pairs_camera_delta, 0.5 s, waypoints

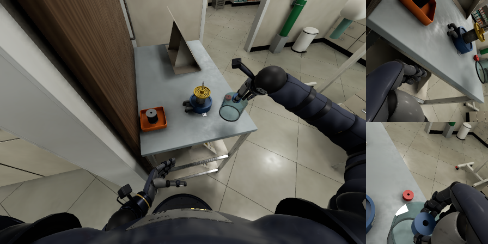R 238 -111 585, -23 42 88, 58 -67 47, 30, tips 15 22 124, 21 67 126, 4 67 126, -13 60 122, -28 62 109. L -21 184 502, 93 -17 33, 37 42 -83, 96, tips 15 12 123, 21 -106 124, 4 -106 125, -13 -107 122, -28 -104 102. Camera 572, 0 -57 -82

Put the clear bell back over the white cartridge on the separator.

R: position x=-48 y=-85 z=-68 rotation rx=+0.0 ry=-3.3 rz=-5.2 grip=-15 thumb thumb_x=+1 thumb_y=+18 thumb_z=-4 index index_x=-1 index_y=-12 index_z=-3 middle middle_x=+0 middle_y=-7 middle_z=-2 ring ring_x=+0 ring_y=-1 ring_z=+0 little little_x=+0 little_y=-1 little_z=+0 | L: position x=+0 y=+0 z=+0
